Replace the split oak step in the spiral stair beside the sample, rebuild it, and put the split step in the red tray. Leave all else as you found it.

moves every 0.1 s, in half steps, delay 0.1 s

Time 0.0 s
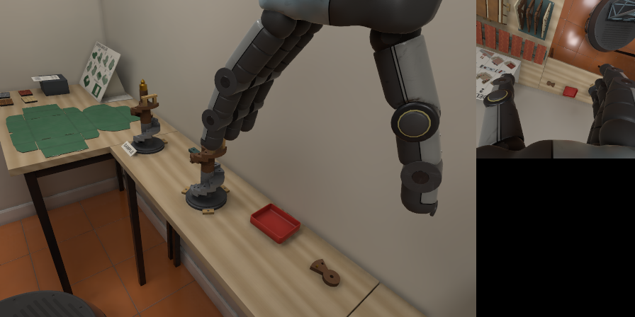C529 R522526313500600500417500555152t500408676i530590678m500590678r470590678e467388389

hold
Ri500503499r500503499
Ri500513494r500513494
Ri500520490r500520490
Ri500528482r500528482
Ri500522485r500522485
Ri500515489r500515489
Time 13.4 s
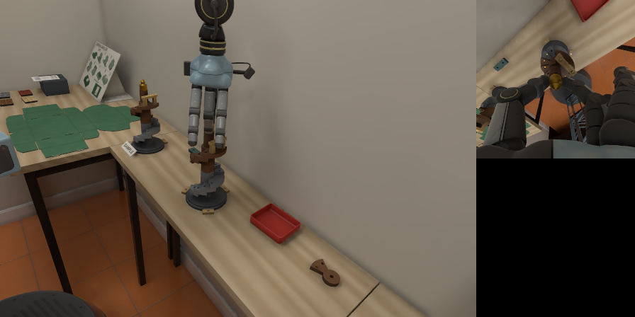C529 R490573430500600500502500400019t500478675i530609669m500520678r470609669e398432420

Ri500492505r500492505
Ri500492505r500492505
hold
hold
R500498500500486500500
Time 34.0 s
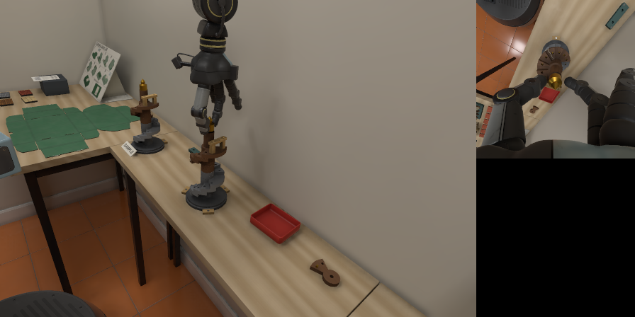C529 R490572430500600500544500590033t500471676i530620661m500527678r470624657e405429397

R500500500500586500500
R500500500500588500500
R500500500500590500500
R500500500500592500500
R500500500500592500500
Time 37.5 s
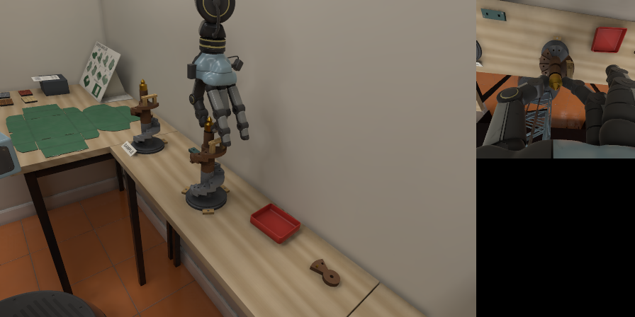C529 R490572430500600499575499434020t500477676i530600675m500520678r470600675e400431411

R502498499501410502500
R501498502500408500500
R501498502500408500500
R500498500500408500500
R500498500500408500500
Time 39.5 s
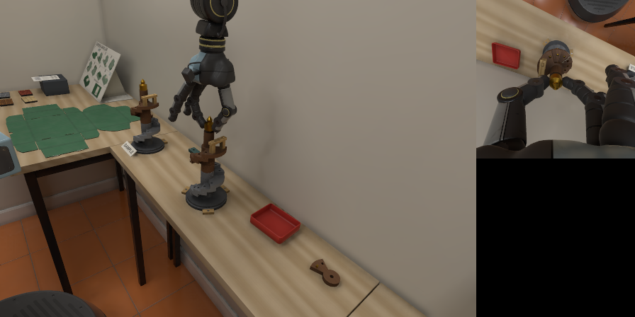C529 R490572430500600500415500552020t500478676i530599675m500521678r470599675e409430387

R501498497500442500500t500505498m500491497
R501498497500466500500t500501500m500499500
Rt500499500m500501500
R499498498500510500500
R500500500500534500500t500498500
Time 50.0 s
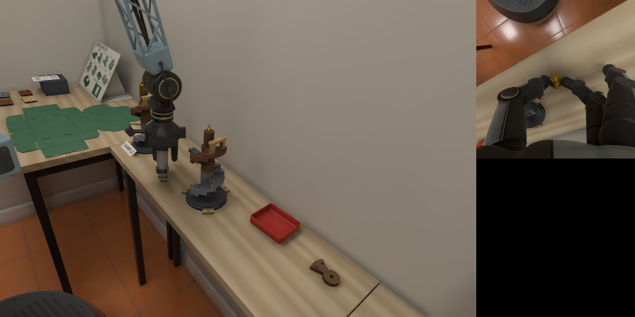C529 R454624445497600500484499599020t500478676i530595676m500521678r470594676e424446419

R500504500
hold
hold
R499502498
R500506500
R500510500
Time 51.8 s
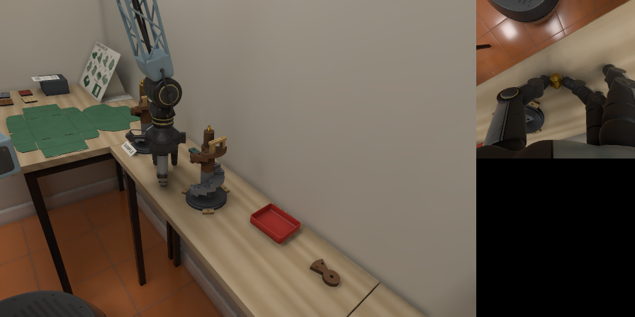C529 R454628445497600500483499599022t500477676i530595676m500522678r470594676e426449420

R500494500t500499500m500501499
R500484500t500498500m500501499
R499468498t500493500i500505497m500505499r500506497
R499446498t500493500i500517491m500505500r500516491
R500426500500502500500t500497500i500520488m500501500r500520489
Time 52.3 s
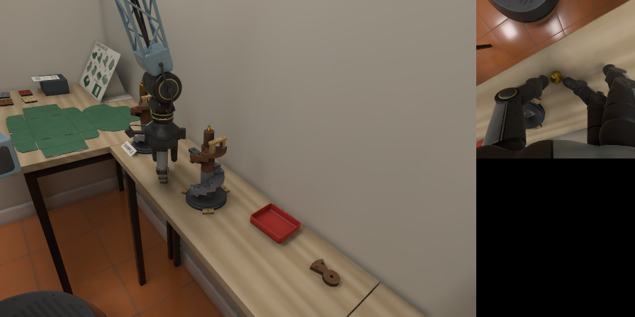C529 R454623445497600500483499599029t500473676i530597675m500526678r470597675e423446418

R502412499500512500500t500497500i500516490m500502500r500520488
R504406498500522500500t500497500i500514490m500503500r500515489
R509402495500526500500i500511491m500503500r500510492
R516402491500528500500
R527404487498528501500i500503497r500503497
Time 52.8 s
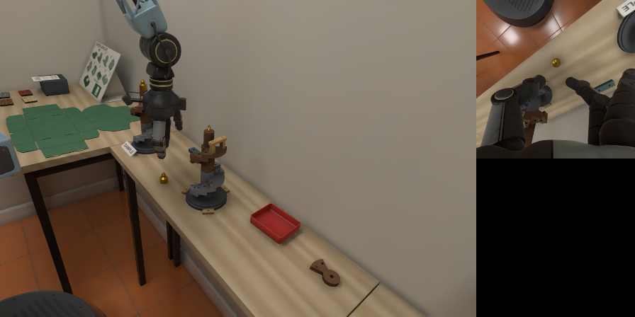C529 R456598445498600501499499600038t500468676i530621660m500530678r470622659e407432407

R537408484498528501500t500499500i500503497r500501499
R549414480497528499500i500503497r500501499
R559422475497528499500i500503497r500504496
R572436470498528501500i500503497r500504497
R580448468500528500500i500506494
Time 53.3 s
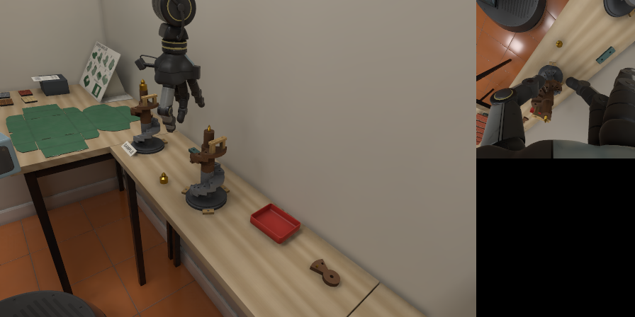C529 R468575439499600501525499597040t500468676i530618663m500530678r470623659e394425399

R587462464499528498500r500502498
R583476464497526499500
R567496473497520499500
R545514482499514498500
R520534491
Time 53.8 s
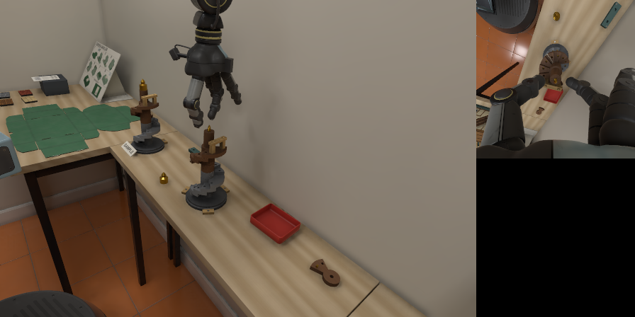C529 R488568431499600500546500589040t500467676i530619662m500530678r470625657e401428398

R505550497
R500548500500500500500
R500532500
R500514500
hold
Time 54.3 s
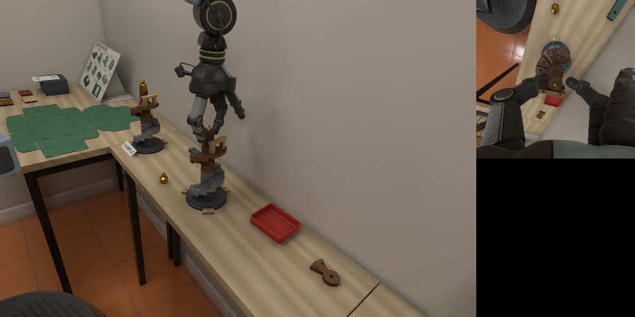C529 R489578430499600500548500588040t500467676i530619662m500530678r470625657e408431401

hold
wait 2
R499504498t500501500m500498500
R499506498t500505500m500495500
hold
Rm500495500
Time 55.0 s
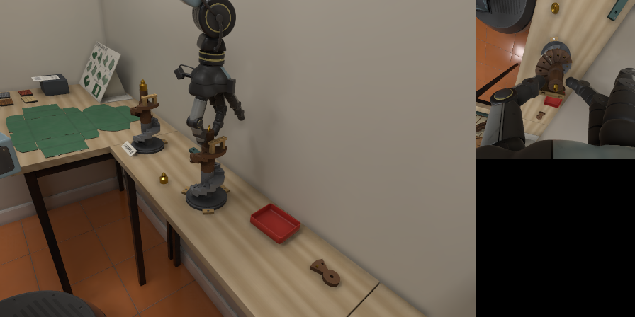C529 R489579430500600500548500588037t500468676i530619662m500529678r470625657e408432401

R500500500t500505500m500495500
Rm500495500
Rt500504500m500495500
Rt500499500m500499500
Rt500503499i500505496m500494498r500498502
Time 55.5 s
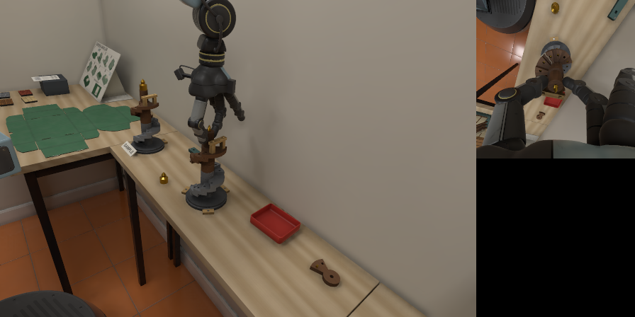C529 R489579430500600500548500588025t500474676i530619662m500523678r470625657e408432401

Rt500507498i500501499m500489496r500493506
Rt500510497i500496503m500485495
Ri500492506m500487495r500493506
R500498500t500510497i500493505m500486495r500492506
R500490500i500497502r500492506
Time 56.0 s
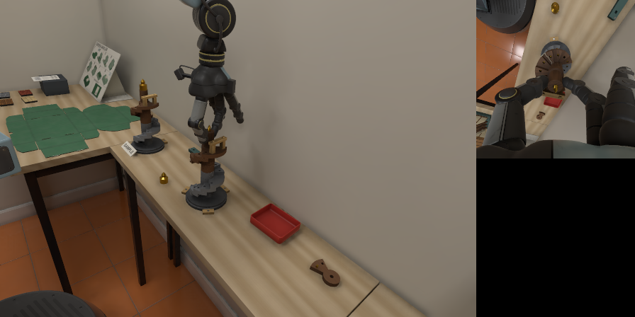C529 R489579430500600500548500588022t500475676i530611668m500521678r470618663e408432401

R500478500i500499500r500492506
R499458498r500492505
R499442498r500492505
R499436498i500504497r500495503
R497440499t500509497i500505497r500495503
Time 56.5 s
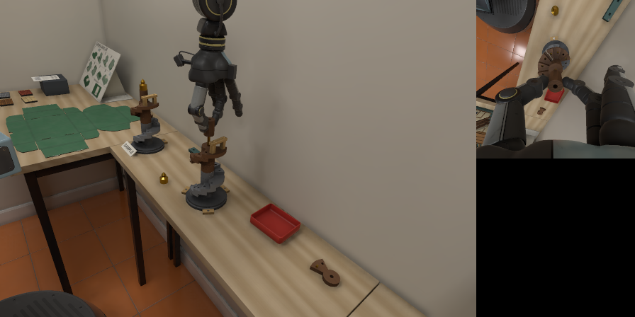C529 R489569430500600500548500588022t500476676i530603674m500521678r470605671e404429399

R486458503
R468478508500498500500
R445504516500496500500
R426528520498496501500
R425550521498494501500
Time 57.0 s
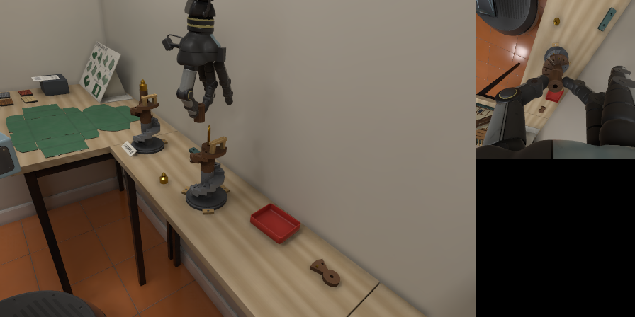C529 R481563432500600501546499589022t500476675i530608671m500521678r470602674e395425396

R431566519500494500500
R442580515501494502500
R454588511501494502500
R466594509500494500500
R474598507500494500500
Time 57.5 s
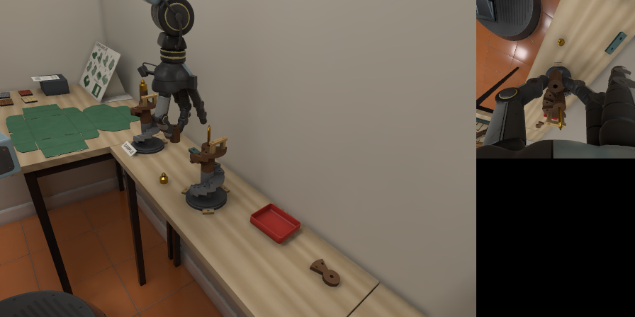C529 R465584436500600500541500591022t500476675i530608670m500521678r470602674e396426400

R481600506500494500500
R489600504500494500500
R492600502500494500500
R496596502502494499500
R498580501
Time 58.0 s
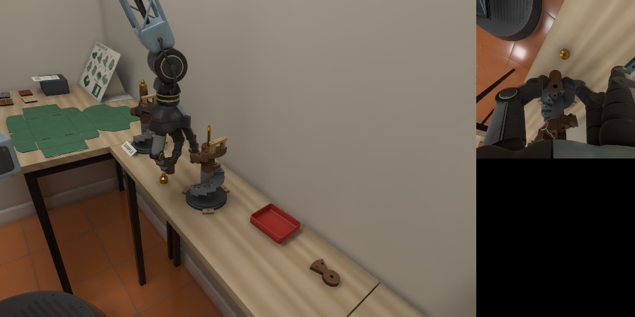C529 R461611437499600499536501593022t500476675i530608670m500521678r470601674e413437411

R500562500
R500540500500500500500
R500524500
R500510500
hold
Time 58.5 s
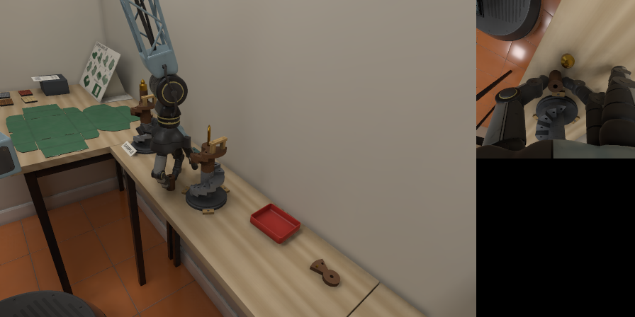C529 R461624437499600499535501594022t500476675i530608670m500521678r470601674e424446417

hold
Rt500505499m500493498
R500498500t500499500m500499500
Rm500501500
hold
R500498500t500499500m500501500
R500496500
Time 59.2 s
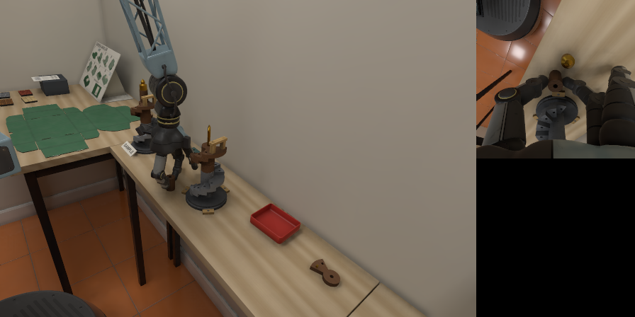C529 R461624437499600499535501594026t500474676i530608670m500523678r470601674e424446417

R500486500t500495500i500501499m500505500r500501499
R500476500t500493500i500508494m500508500r500512492
R500456500i500511492m500507500r500514491
R500440500500498500500t500499500i500511492m500501500r500516489
R499428498502486499500t500498500i500507495m500501500r500513490
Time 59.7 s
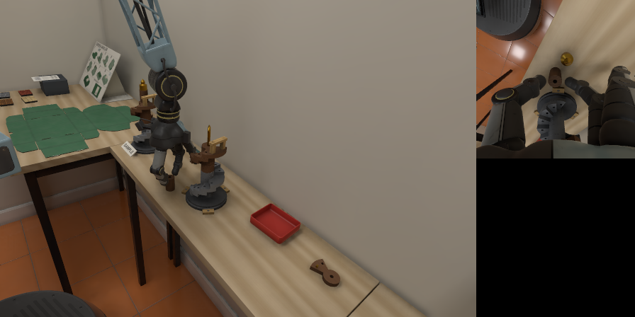C529 R461618438499600499535501594038t500468676i530611669m500529678r470610668e420442415

R501426497500472500500t500496500i500505496m500504500r500510492
R504426498500466500500t500492500i500505495m500509500
R505426497500466500500t500489500i500506495m500511500r500503497
R507426496500466500500t500488500i500505496m500512500
R509426495501466502500t500487500m500512500r500501499
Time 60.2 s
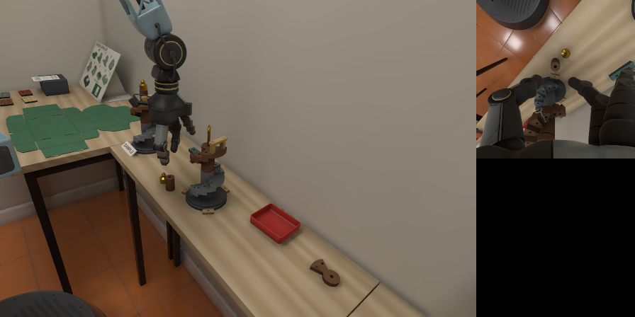C529 R461598437500600500512500599052t500462676i530619662m500537678r470624657e407431403

R514426497501466502500t500489500i500504496m500511500r500504496
R518428495500468500500
R523430492500468500500
R528432489501466502500i500505496
R538438486501466502500i500503497r500503498
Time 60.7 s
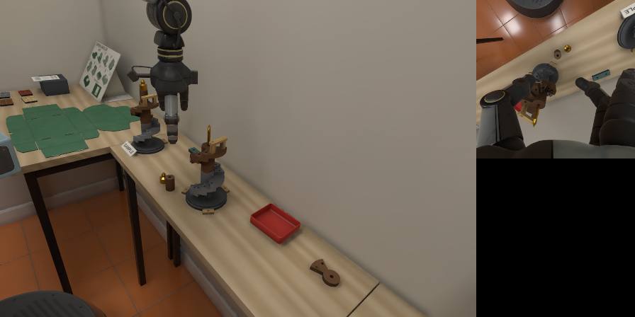C529 R465578436500600501480499598078t500449676i530621660m500550678r470622659e396425393

R546446484500466500500i500504497
R557458483500466500500i500501499
R565472481501468502500
R570488478501468502500
R570504478500468500500i500502498
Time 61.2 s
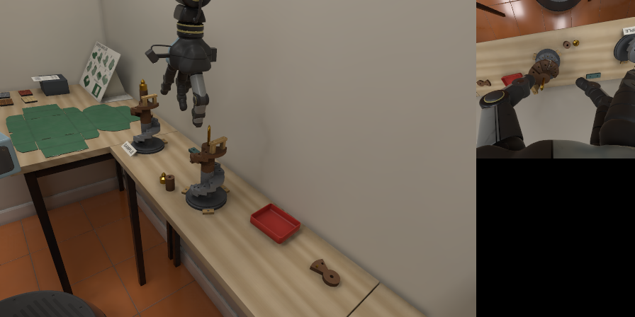C529 R477565432499600502452498588079t500448676i530625657m500551678r470624657e397425388

R558518482500470500500
R544532485500474500500
R524548494
R506560499501496497500
R498566501
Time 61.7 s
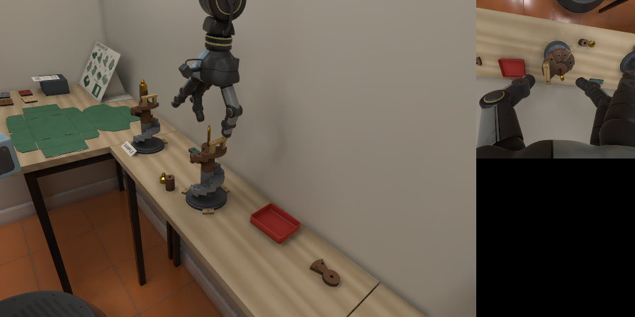C529 R492571427497600502430496572079t500448676i530623659m500551678r470625657e410430387

R500564500
R500548500500500500500
R498530501
R498512501
R499504498
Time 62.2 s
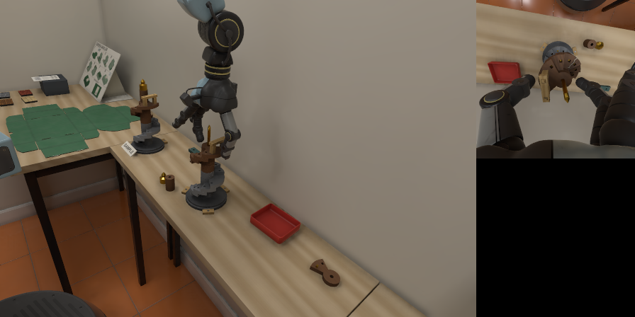C529 R492586427498600502430497571079t500448676i530623659m500551678r470625657e418435389

hold
hold
R500502500t500502500i500502498m500498500
R500504500t500505500m500495500
hold
